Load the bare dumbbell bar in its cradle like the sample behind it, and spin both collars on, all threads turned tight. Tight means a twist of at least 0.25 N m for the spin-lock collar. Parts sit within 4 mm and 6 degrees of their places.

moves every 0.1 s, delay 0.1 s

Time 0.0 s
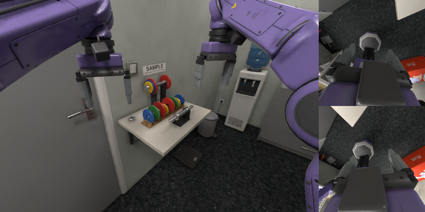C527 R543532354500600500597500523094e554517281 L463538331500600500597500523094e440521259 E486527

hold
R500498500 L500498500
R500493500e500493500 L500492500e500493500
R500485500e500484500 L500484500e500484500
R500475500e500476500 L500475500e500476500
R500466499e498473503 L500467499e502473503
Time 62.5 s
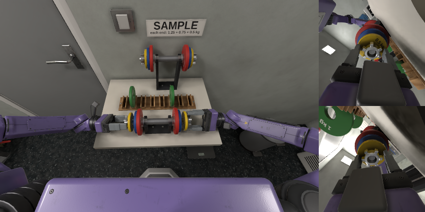C557 R529630315400500498501586449068e626581263 L462630313600500502499570571068e371565273 E500557

R500500500585500503500 L500500500415500498500
R500500500577500502477 L500500500423500498477
R500500500536500501500e501504496 L500500500464500499500
R500500500488500499500 L500500500512500500500
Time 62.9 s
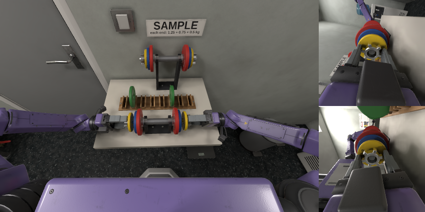C557 R529630315400500497499593536058e626582262 L462630313600500502500599489058e375560279 E500557

R500500500447500498500 L501499500554500501500
R499500500425500498500 L501499500575500502500
R499500500418500497500 L501499500583500502500
R499500500415500497500 L501499500584500502500
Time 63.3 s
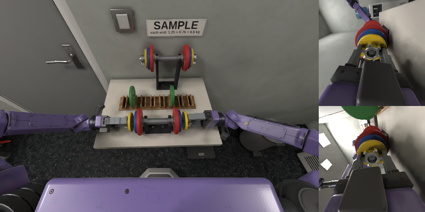C557 R529630315400500498500597476058e627581262 L462630313600500502499588548058e373563275 E500557

R499500500415500497500 L501499500585500502500
R499500500415500497500e499495504 L501499500585500502500
R499500500415500497500 L501499500585500501500
R499500500415499497500 L501499499585500501500
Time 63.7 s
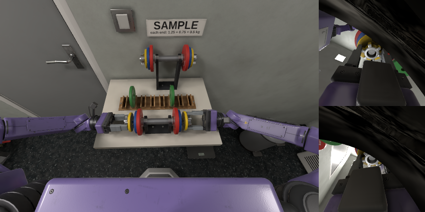C557 R529630315400500498502543410058e626580264 L462630313600501502498518598058e370568270 E500557

R499500500415499498500 L501499499585500501500
R499500500415499498500 L501499499585500502500
R499500499415499498500e498495506 L501499499585500502500
R500500499415499498500 L501499499585500502500
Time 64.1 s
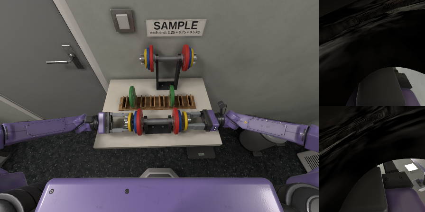C557 R528630315400500498502457410058e626578266 L463630313600500502498435576058e368572266 E500557

R500500499415499498500 L501499499585500502500
R500500499415499498500 L501499499585501502500
R500500499415499498500 L501499499585501502500
R500500499419500498500 L501499499582500502500
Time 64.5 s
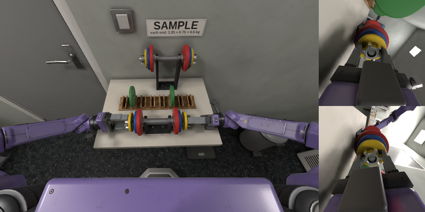C557 R528630315400500498500403476058e625575267 L463630313600500502500400498058e367575264 E500557

R500500499439500499500 L500499499561500501500
L500499499537500501500
R500500499484500500500
hold
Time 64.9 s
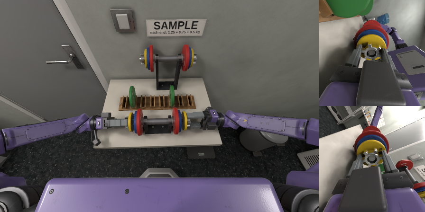C557 R528630315400500498499404528058e624573269 L463630313600500502501415448058e367576263 E500557

hold
hold
R500500499525500501510 L500500499475500499510
R500500499549500502500e503508493 L500500499450500498500
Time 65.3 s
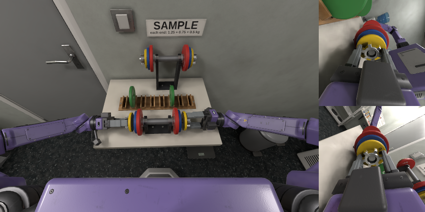C557 R528630314400500498499404527068e624573269 L463630313600500502501414449067e367576263 E500557

R500499500572500503500 L500500499428500498500
R501499501581500503500 L500500500419500498500
R501499501584500503500 L500500500416500498500
R501500500585500502500 L500500500415500498500
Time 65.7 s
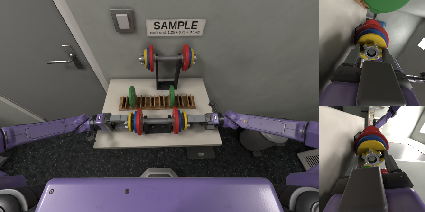C557 R528630315400500498501412452068e625576267 L463630313600500502500403523068e367574265 E500557

R500500500585500502500 L500500500415500498500
R500500500585500502500 L500500500415500498500e503492509
R500500500585500503500 L500500500415500497500
R500500500585500503500 L500500500415500497500
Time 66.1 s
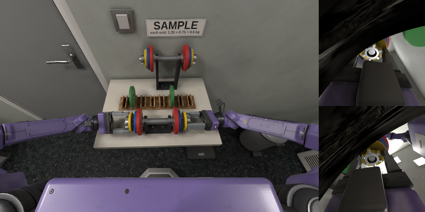C557 R528630315400500498502471404068e626577266 L463630313600500502499447585068e368571267 E500557

R500500500585500503500e502510492 L499500500415500497500
R500500500585500503500 L499500500415500498500
R500500500585500502500 L499500500415500498500
R501500500585500502500 L500500500415500498500
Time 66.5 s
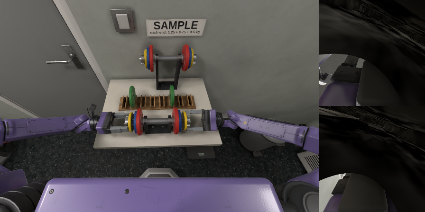C557 R528630315400500497502565424068e626581264 L463630313600500502498543590068e370567271 E500557

R500500500585500503500 L500500500415500498500
R500500499585500503500 L500500500415500498500
R500500500585500503500 L500500500415500498500
R500499500577501502477 L500500500423500498477
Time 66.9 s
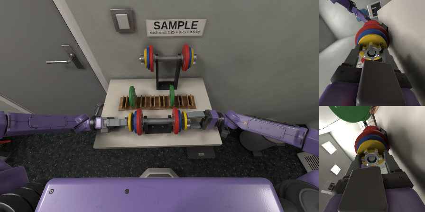C557 R528630315400500497500600502068e626582262 L463630313600500502500597524068e374562277 E500557

R500500500536500501500 L500499500464500499500
R500500499487500499500 L501499500513500500500
R499500499446500498500e500499500 L501499500554500501500
R499500499425500498500 L501499500575500502500
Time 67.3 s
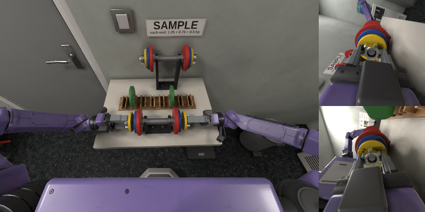C557 R528630315400500498499598518054e627582262 L463630313600500502500600508057e374561278 E500557

R499500499418500498500 L501499500582500502500
R499500499415500497500 L501499500585500502500
R499500499415500497500 L501499500585500502500
R499500499415500498500 L501499500585500502500
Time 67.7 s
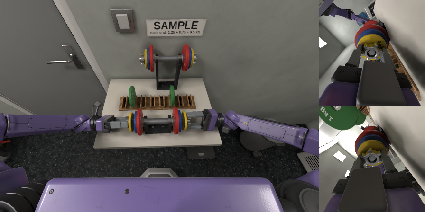C557 R528630315400500498501577437054e626581263 L463630313600501502498558581057e371566273 E500557

R499500499415499498500 L501499499585500501500
R499500499415499498500 L501499499585500501500
R499500499415499498500e499494505 L501499499585500501500
R499500499415499498500 L501499499585500502500
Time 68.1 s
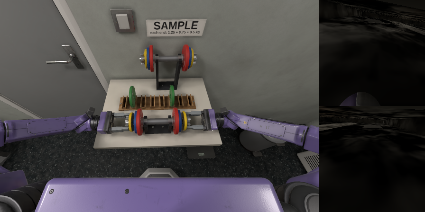C557 R528630315400500498502500400054e626579265 L463630313600500502498474597057e369570268 E500557

R499500499415499498500 L501500499585500502500
R499500499415499498500 L500500499585500502500
R499500499415499498500 L500500499585500502500
R499500499415500498500 L500500499585500502500
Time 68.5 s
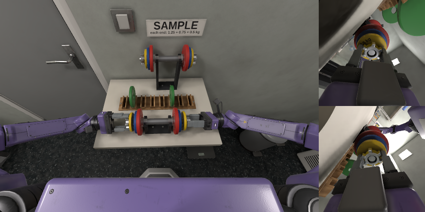C557 R528630315400500498501430429054e626577266 L463630313600500502499414551054e368573266 E500557

R499500499415500498500e497493507 L500499499586500502500
R499500499423500498514 L500499500577500502514
R500500499464500499500 L500499500536500501500
R500499500512500501500 L500500500488500500500
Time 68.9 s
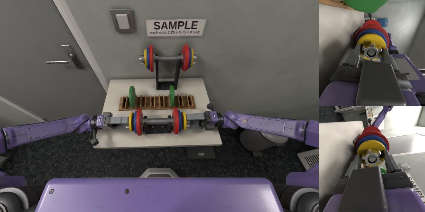C557 R527630314400500498500401511068e624574269 L463630313600500502501407463068e367576264 E500557

R500499501553500502500 L500500500447500499500
R500500501574500502500 L500500500425500498500
R500500501582500502500 L500500500418500498500
R500500500584500502500 L500500500415500498500
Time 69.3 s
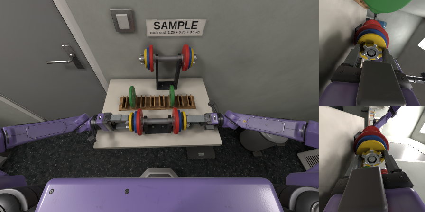C557 R527630315400500498501407462068e625575268 L463630313600500502500401513068e367574264 E500557

R500500500585500503500 L500500500415500498500
R501500500585500503500e502511492 L500500500415500498500e504491507
R501500500585500503500 L500500500415500498500
R501500499585500502500 L500500500415500498500
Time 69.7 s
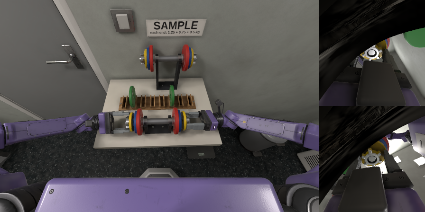C557 R527630315400500498502481402068e626579266 L463630313600500502499457590068e368571268 E500557

R500499499585500502500 L500500499415500498500
R500500500585500502500 L500500500415499498500
R500500500585500503500 L500500500415499498500
R500500500585500503500 L500500500415500498500
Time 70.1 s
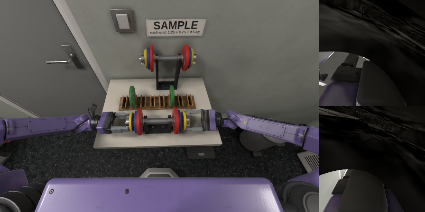C557 R527630315400500498502564424068e626580264 L463630313600500502498543590068e370567272 E500557

R500500500585500503500 L500500500415500498500
R500500500585500502500 L500500500415500498500
R500500500585500502500e501507494 L500500500415500498500
R500500500577500502476 L500500500423500498476
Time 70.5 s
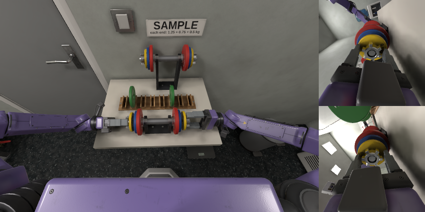C557 R527630315400500498500600491068e626582263 L463630313600500502499594534068e373563276 E500557

R500500500536500501500 L501499500464500499500
R500500500488500500500 L501500500513500500500
R500500500447500499500 L501499500554500501500
R499500500426500498500 L501499500575500502500
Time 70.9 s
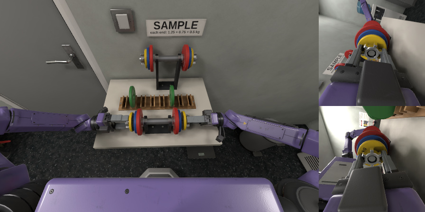C557 R527630315400500498499598518057e626583262 L464630313600500502500600508057e375561278 E500557

R499500500418500498500 L501499500582500502500
R499500500415500497500 L501499500585500502500
R499500500415500497500e500496502 L501499500585500501500
R499500499415500498500 L501499500586500501500
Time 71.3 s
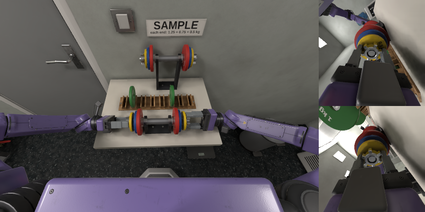C557 R527630315400500498501577437054e626581264 L464630313600501502498559581057e371566273 E500557

R499499499415500498500 L501499500585500501500
R499499499415500498500 L501499499585500502500
R499499499415500498500 L500500499585500502500
R499499499415500498500 L500499499585500502500
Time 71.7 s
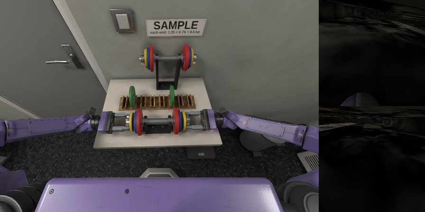C557 R527630314400500498502511401054e626580265 L464630313600500502498485599054e369569270 E500557

R499499500415500498500 L500499499585500502500
R499499500415500498500 L500499499585500502500
R500499500415500498500e498492506 L500499499585500502500
R500499500415500498500 L500499499585500502500
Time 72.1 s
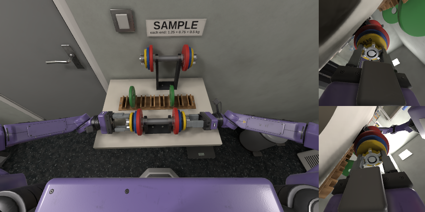C557 R527630314400500498501422437054e625576267 L464630313600500502499409541054e368574266 E500557

R500499500415500498500 L500499499586500502500
R500500500419500498500 L500499499582500502500
R500500500439500499500 L500499499561500501500
hold
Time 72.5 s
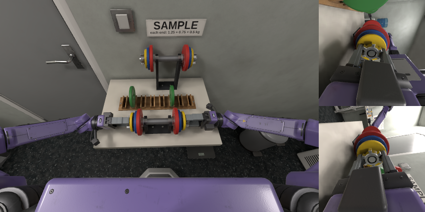C557 R527630314400500498500400508054e624574269 L464630313600500502501406466054e367575264 E500557

R500500500484500500500
L500499499505500500500
hold
hold
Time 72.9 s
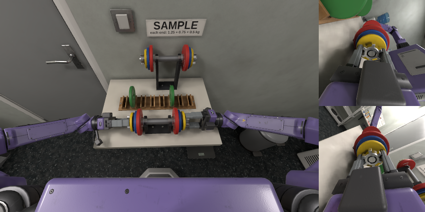C557 R526630314400500498499404530054e624573271 L464630313600500502501415447054e367576264 E500557

hold
R500500500525500501514 L500499499475500499514
R500500500549500502500 L500499499450500498500
R500500500571500502500e504512490 L499500500428500498500
R500500500581500502500 L500500500419500498500
